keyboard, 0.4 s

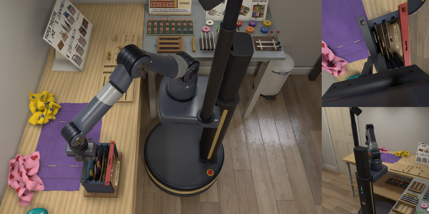R -317 1103 474, -2 100 0, 100 2 -2, 17. Base. Camera 1293, 0 83 56, 100 0 0

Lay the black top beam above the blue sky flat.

> f6 w1 x17
